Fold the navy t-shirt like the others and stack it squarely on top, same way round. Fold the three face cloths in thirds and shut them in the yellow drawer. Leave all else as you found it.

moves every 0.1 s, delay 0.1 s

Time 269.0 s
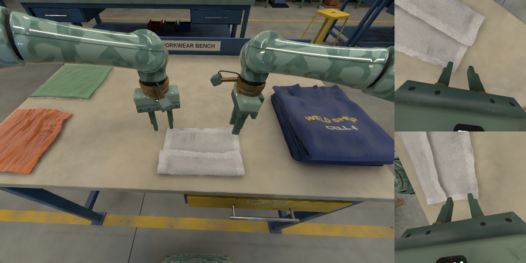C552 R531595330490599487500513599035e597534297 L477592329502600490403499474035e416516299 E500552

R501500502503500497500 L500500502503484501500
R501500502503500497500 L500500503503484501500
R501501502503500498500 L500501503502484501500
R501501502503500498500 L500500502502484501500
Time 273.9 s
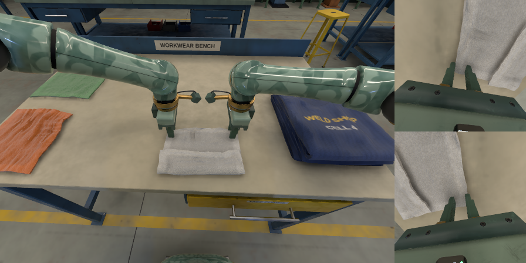C552 R532609335500600500501500600019e593541299 L480607336500600500500500400019e425519302 E500552

hold
hold
R500501499499500500493 L500502499500500500493
hold
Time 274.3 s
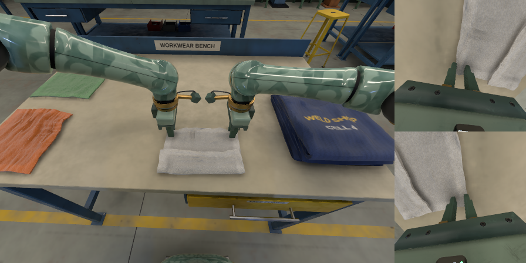C552 R532609335500600500501500600012e593541299 L480607336500600501500501400012e425519302 E500552

R500502499500500500500
hold
R500502499500500500494 L500502499500500500494
R500502499500500500494 L500502499500500500494
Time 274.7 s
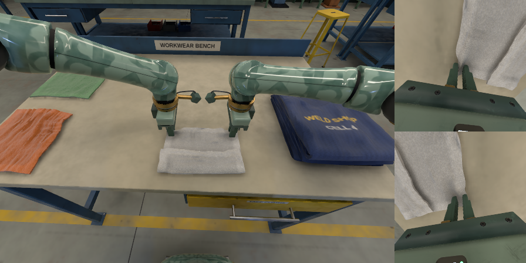C552 R532609335500600500501500600003e593541299 L480607336500600501500501400005e425519302 E500552

R500502498500500500495
hold
hold
L500502499500500500490
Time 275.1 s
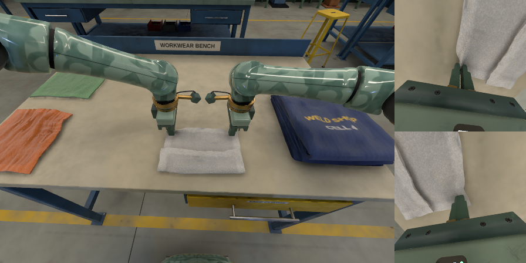C552 R532609335500600500501500600000e594541299 L480607336500600501500501400005e425519302 E500552

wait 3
L499502499
hold
hold
L500503499
hold
hold
R501498499
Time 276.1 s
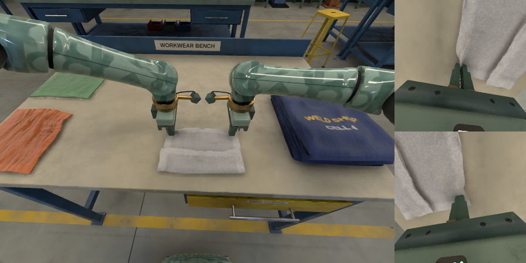C552 R532609335500600500501500600000e594541299 L480607335500600501500501400004e425519302 E500552

R501494499499500500522
R500494500
hold
hold
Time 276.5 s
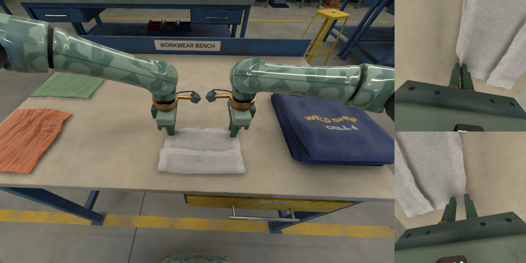C552 R532607335500600500501500600022e594540299 L480607335500600501500501400004e425519302 E500552

R500499500500500500522
hold
R500500500
hold
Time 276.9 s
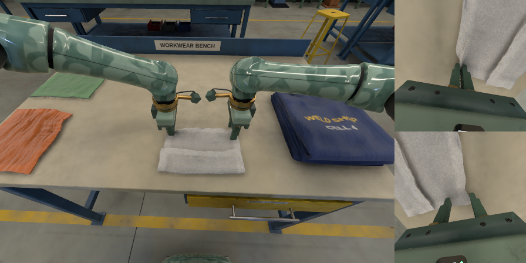C552 R532607335500600500501500600044e594540299 L480607335500600501500501400004e425519302 E500552

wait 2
R500501495
R500502491501500500500
R500501493
hold
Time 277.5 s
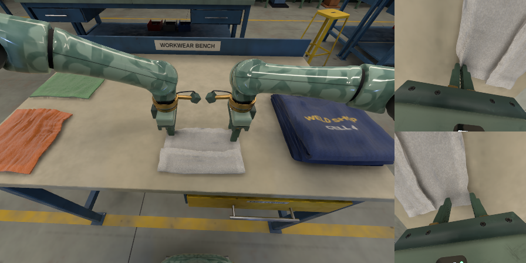C552 R532608333500600500501500600044e595540298 L480607335500600501500501400004e425519302 E500552

hold
R500500500
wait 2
R500501500
hold
R500500500
hold
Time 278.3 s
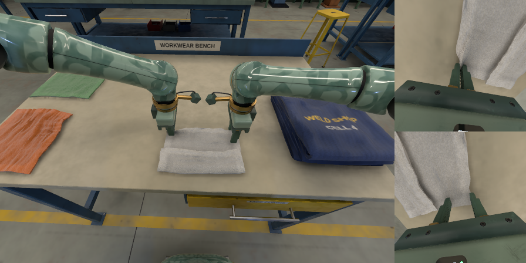C552 R532608333500600500501500600044e595540298 L480607335500600501500501400004e425519302 E500552

hold
R500500500
R500502500
R500503500
R500503500
R500503500
hold
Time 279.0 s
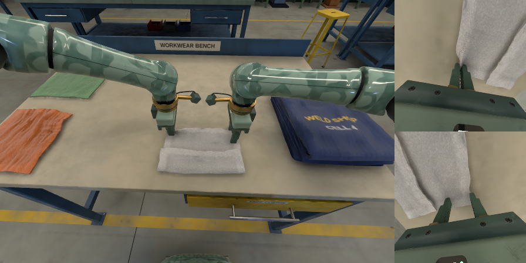C552 R532609333500600500501500600044e595541299 L480607335500600501500501400004e425519302 E500552

R500503500
hold
hold
hold
R500503499500500500494
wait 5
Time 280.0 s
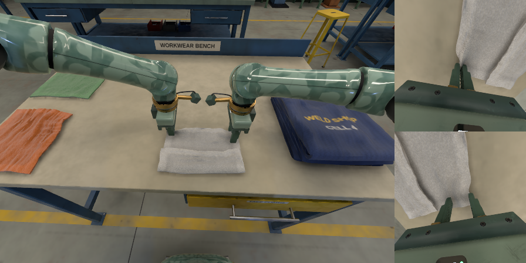C552 R532609333500600500501500600038e595541299 L480607335500600501500501400004e425519302 E500552

R500502500500500500495
R500503500
hold
hold
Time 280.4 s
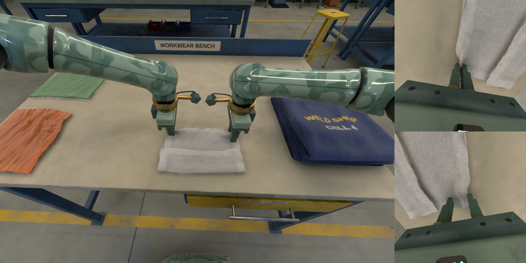C552 R532609333500600500501500600033e595541299 L480607335500600501500501400004e425519302 E500552

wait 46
R500503500500500500494
hold
hold
hold
R501503500500500500494
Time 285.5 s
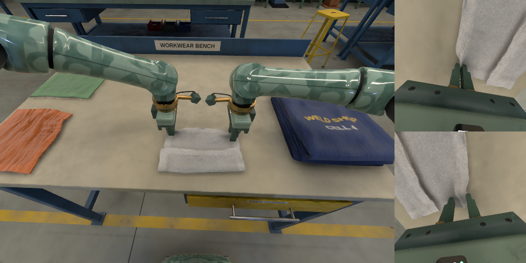C552 R532609333500600500501500600028e595541299 L480607335500600501500501400004e425519302 E500552

hold
hold
hold
R500503500500500500495
hold
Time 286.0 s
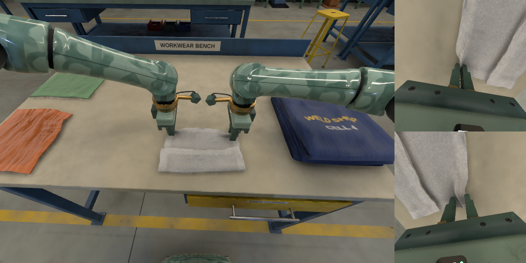C552 R532609333500600500501500600022e595541299 L480607335500600501500501400004e425519302 E500552

hold
hold
R501503500500500500494
hold
hold
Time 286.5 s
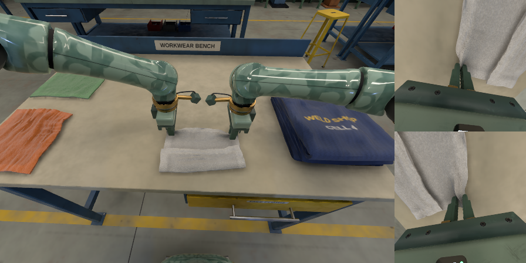C552 R532609333500600500501500600012e595541299 L480607335500600501500501400004e425519302 E500552

hold
R500503500500500500494
R500503500500500500494
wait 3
R501503499500500500490
hold
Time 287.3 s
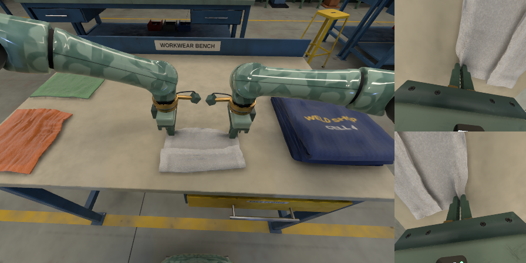C552 R532609333500600500501500600005e595541298 L480607335500600501500501400004e425519302 E500552

hold
hold
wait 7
R500499498503500500500 L499496497502501501500
R500493496506500500500 L499489494504501501500
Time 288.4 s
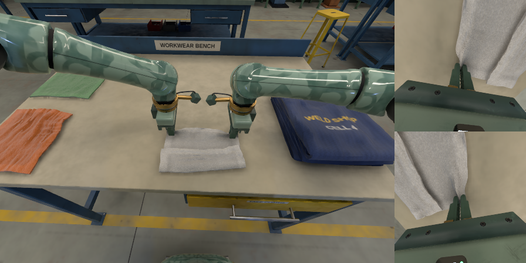C552 R532609333500600500501500600005e595541298 L480607335500600501500501400004e425519302 E500552

R500489494507500500500 L500484493506501500500
R500487494507500499500 L500483492507501500500
R500488492509500499500 L500485489509501500500
R500490489512500500500 L500487484512500500500e495483492
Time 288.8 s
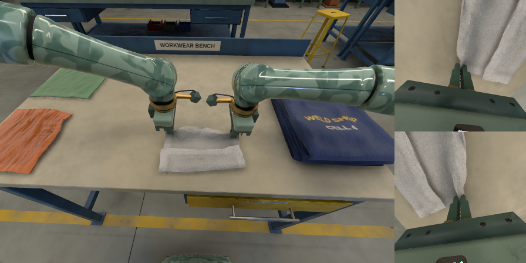C552 R532604330500599512501488599004e599538297 L480601332500599511499511401004e422510299 E500552

R500489487514500500500 L500487481514500500500e492485492
R500490487514500500500 L500488481514500500500e496486493
R500495487513500500500 L500494481513500500500
R500499486513500500500 L501500480513500500500
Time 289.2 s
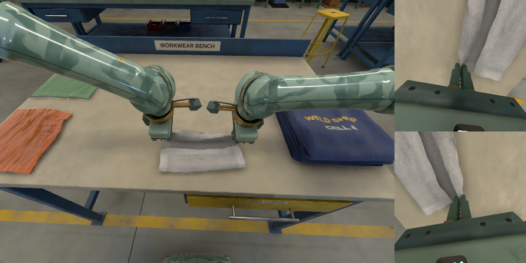C552 R532600325500595531501469595004e602536295 L480596324499595531499531405004e421504296 E500552

R501501486513500500500 L501503479513500500500
R500502486513500500500 L500504479512500500500
R500505487511500499500 L500506481511500500500
R500507488510500499500 L500510483510500500500
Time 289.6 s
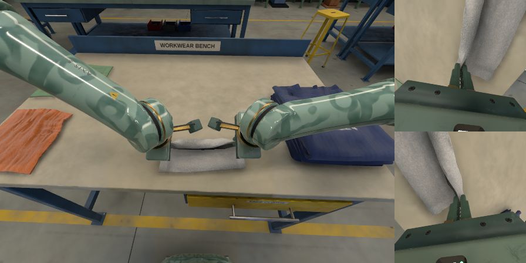C552 R532601320500588547501453588004e603537294 L480597316499589546499546411004e425503297 E500552

R500508489509500500500 L500512484510500500500
R500507490509500500500 L500511485509500500500
R500505493 L500507491505500499500
R500502498502500500500 L500502497
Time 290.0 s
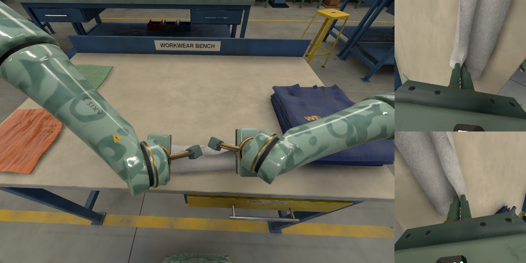C552 R532604315501580560501440580004e600542295 L480602309499581559498559419004e435507300 E500552

hold
hold
R500499499 L500500500501500500500
hold
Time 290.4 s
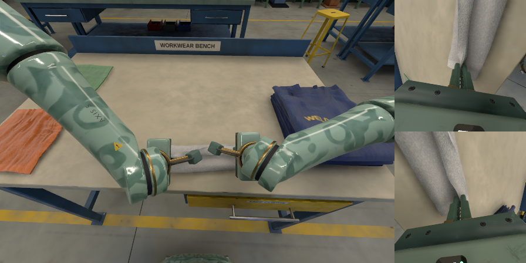C552 R532605315501580560501440580004e600542295 L480603309500580559499559420004e435507300 E500552

R499499499500500500510 L500499499500500500510
R500498499500500500505 L500498499500500500506
R500497499501500500505 L500498499501500500509
R500497499 L500498499
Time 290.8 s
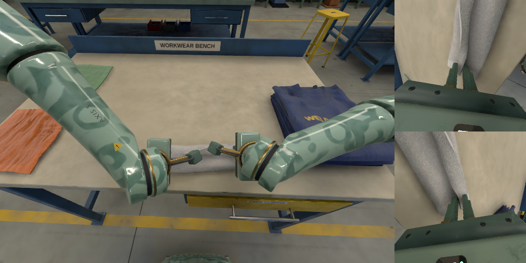C552 R532604315501580560501440580011e600542295 L480602309500580560499560420011e435507300 E500552

R500497499500500500509 L500497498501500499509
R499496499
R499497496498500500500 L500498497499500500500
R500498491495500500500 L500499493496500500500
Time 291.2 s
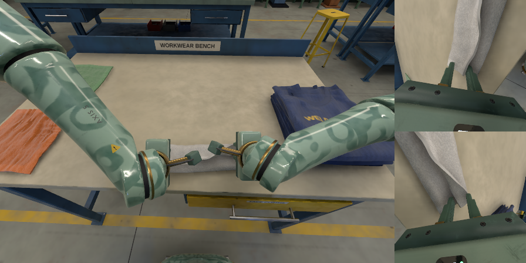C552 R531603314501580560501440580028e600541296 L480602308501580561499561420028e435506300 E500552

R501499488493500500500 L500500490494500500500
R500500487493500500500 L499500489494500500500
R500500487493500500500 L500499489494500500500
R500500487492500500500 L500499489494500500500
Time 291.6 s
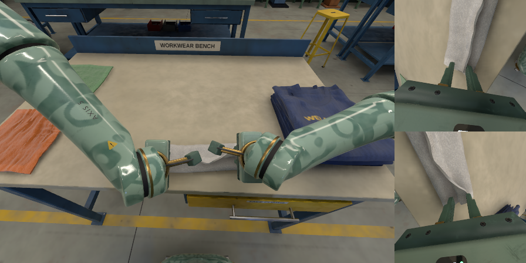C552 R532603309500586552501448586028e601539295 L480601304501584554499554416028e433505299 E500552

R500499486491500500500 L500500489493500500500
R500499485491500500500 L499499488492500501500
R500498485490500500500 L499498488491500501500
R500498484489500500500 L500498487491500500500
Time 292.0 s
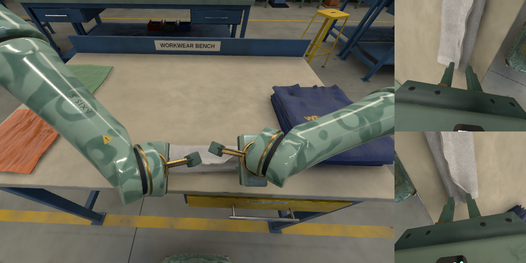C552 R532602303500592540501460592028e601537295 L480601299500590544499544410028e431503298 E500552

R501494487489500500505 L499495490490500500506
R504487494489500500500 L496488496489500500500
R506483498489500500507 L494483500488499500510
R506481498489500500500 L494482500488499500500
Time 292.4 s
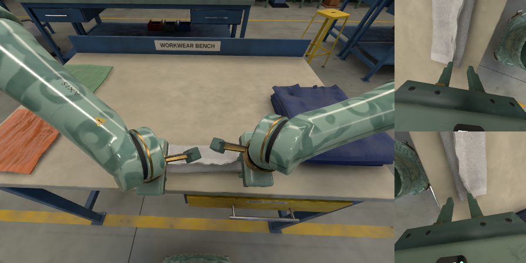C552 R533598299500597524501476597040e604532293 L479597296500596530499530404040e422499294 E500552

R506481498489500500506 L494482501488500500505
R506481499488500499500 L494481501487500500500
R504485499491500499500 L495485500490500500500
hold
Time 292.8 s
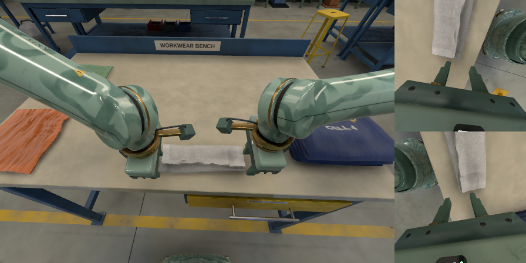C552 R535591299500600509501491600045e607527291 L477590297500599513499513401045e415497290 E500552

hold
R500500500500500500500
R500499500
hold
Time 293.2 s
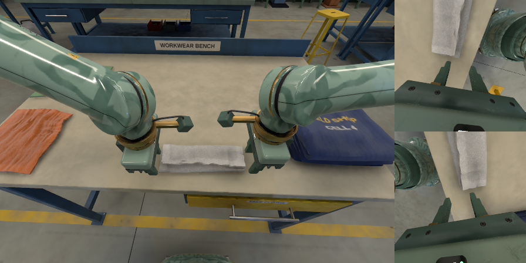C552 R535589299500600505501495600045e607526291 L476589297500600510499510400045e413497290 E500552

B496500500
B486501498
B472501497
B458501495
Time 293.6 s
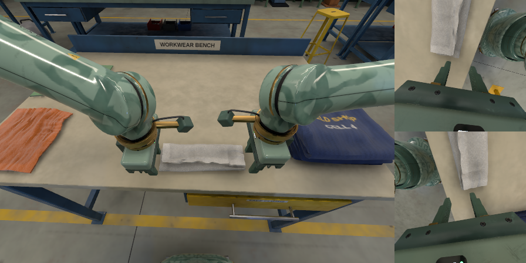C552 R535589298500600505501495600045e607526289 L476589296500600509499509400045e413497289 E500552

B448502494
L500498498 B443502494
B442502494
B446502494
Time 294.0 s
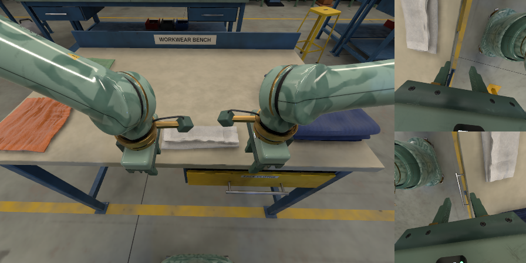C552 R535589299500600505501495600045e607526291 L476588297500600510499510400045e413497290 E500552

B452502495
B464502496
B478501498
hold
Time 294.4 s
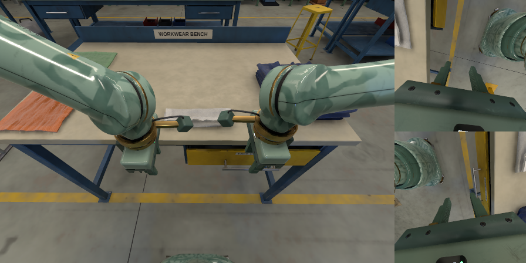C552 R535589299500600506501494600045e607526291 L476588297500599510499510401045e413497290 E500552

hold
hold
hold
hold
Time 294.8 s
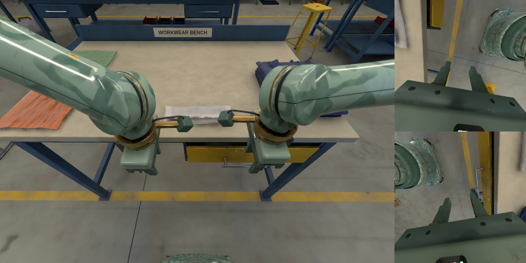C552 R535589298500600505501495600045e607526290 L476588297500600510499510400045e413497289 E500552

hold
hold
R506512504505499501500
R511525509511499502497
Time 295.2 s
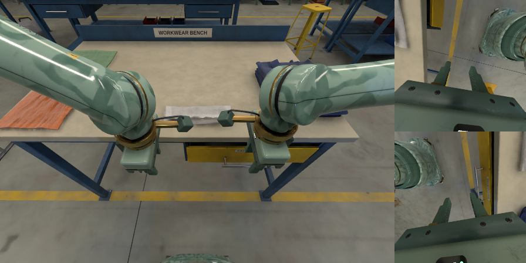C552 R535589299500600505501495600045e607526290 L476588297500600510499510400045e413497289 E500552

R514530510513498503500
R514529510513498503500
R513529511513498503500
R513529510513499503497
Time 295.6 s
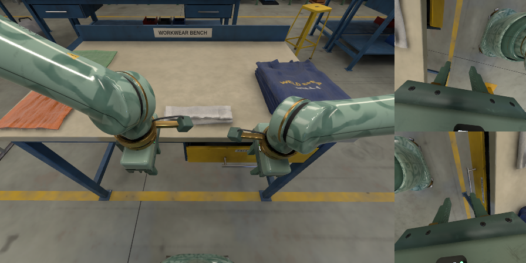C552 R542603304496597525499475597042e616540283 L476588297500600510499510400045e413497289 E500552

R512527509513499503500
R509524508513499503500
R508523508514499503500
R509523508514499503500
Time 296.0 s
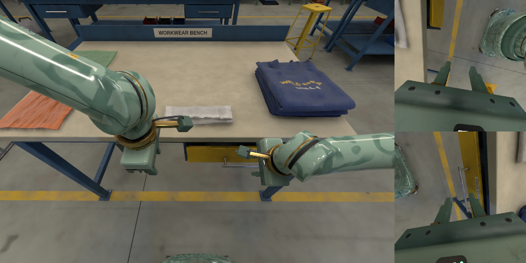C552 R547615308492590543498457590041e622551275 L476588297500600510499510400045e413497290 E500552

R509523507514499503500
R509523507514499503497
R509523507514499503500
R509523507513498503500
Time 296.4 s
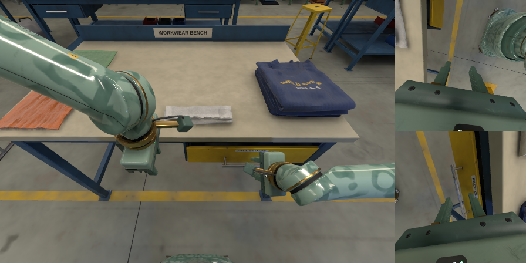C552 R551625311488579560499439580038e626559266 L476588297500600510499510400045e413497290 E500552

R509524509512498503500
R510526512510499502500
R509528513508500502500e496511498
R508526513507500502497
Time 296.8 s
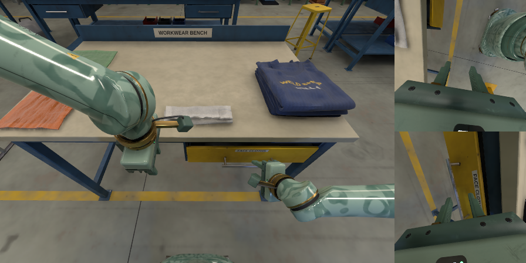C552 R555636315484568572499427569038e626564263 L476588297500600510499510400045e413497290 E500552

R505516508505499501497
hold
hold
hold
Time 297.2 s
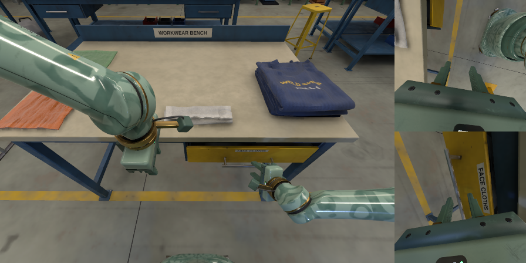C552 R557642318482563575499423564035e625567263 L476589297500600510499510400045e413497290 E500552

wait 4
R500499500
hold
hold
hold
R500500500
R500503501
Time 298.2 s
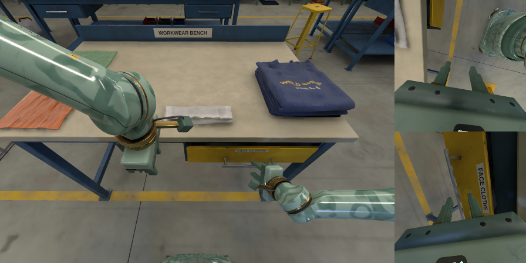C552 R557642318482563575499423564035e625566263 L476589297500600510499510400045e413497290 E500552

R499505502
R499505502500501500500
R499504502
R499504502
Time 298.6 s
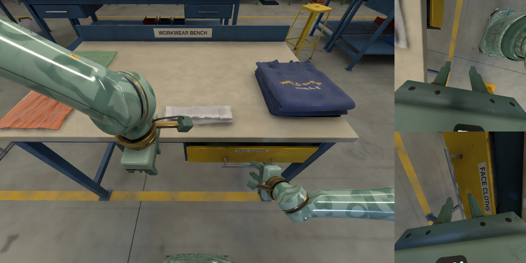C552 R556644319483563576500423564035e623568263 L476589297500600510499510400045e413497290 E500552

R499505501
R500505501
R500505502
R499504503
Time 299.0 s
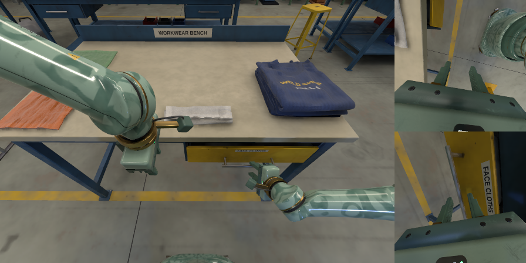C552 R556647320483563576500423564035e623569264 L476589297500600510499510400045e413497290 E500552

R499504503
R499503503
R499503504
R499503504
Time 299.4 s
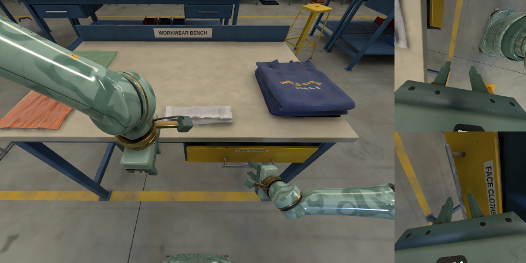C552 R556649322483563575500423564035e621570265 L476589297500600510499510400045e413497290 E500552

R499503504
R499503504
R499503504
R499503504
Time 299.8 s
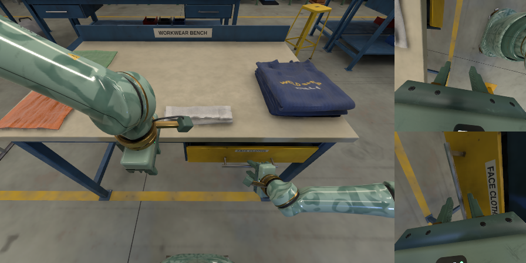C552 R555650324483563575500423564035e620571266 L476589297500600510499510400045e413497290 E500552

R499503504
R499503504
R499503504
R499502503
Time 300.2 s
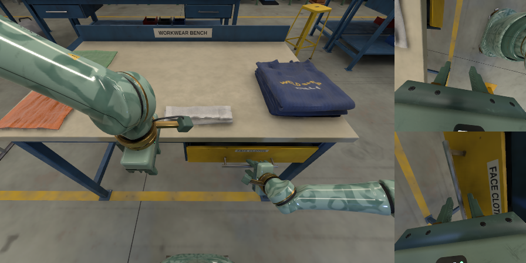C552 R555652326483563576500423564035e619572267 L476589297500600510499510400045e413497290 E500552

R499501501
hold
hold
R500499500500500500485
hold
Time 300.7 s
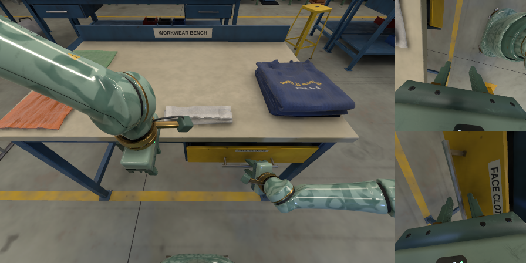C552 R555652326483563575500423564035e619572267 L476589297500600510499510400045e413497290 E500552

hold
hold
R500500500500500500480
hold
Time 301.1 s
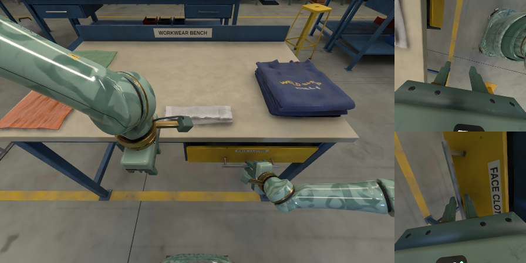C552 R555652326483563575500423564011e619572267 L476589297500600510499510400045e413497290 E500552

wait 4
R500500499
R500500498
R500500496
R500500493
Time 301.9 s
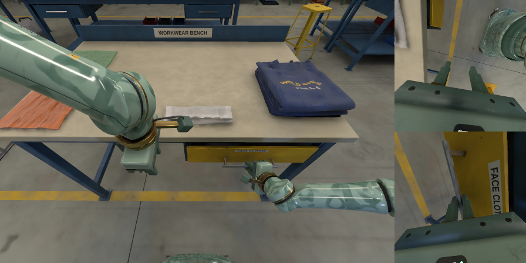C552 R555652326483564575499424564011e619572267 L476589297500600510499510400045e413497290 E500552

R500500490
R500500485
R500500481
R500500479
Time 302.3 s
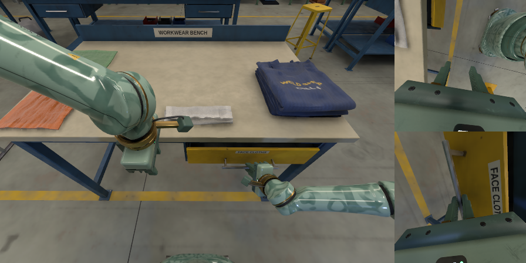C552 R555652324483563576499423564011e619572266 L476589297500600509499509400045e413497289 E500552

R500500477
R500500475
R501500472
R501500471
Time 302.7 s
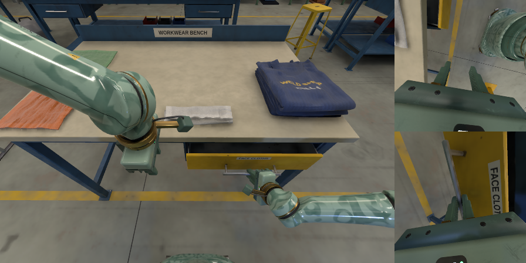C552 R555652315483563576499423564011e621574261 L476589297500600509499509400045e413497289 E500552

R501500470
R501500471
R501500470
R501500470
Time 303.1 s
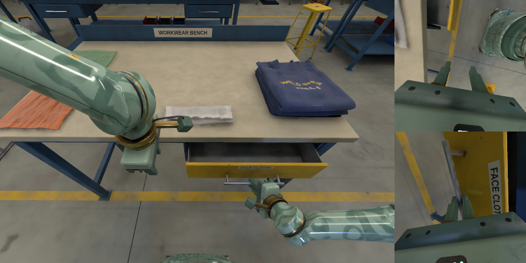C552 R555652305483563576499423564011e623575256 L476589297500600509499509400045e414497289 E500552

R501500470
R501500470499501501500
R501500470
R502500470
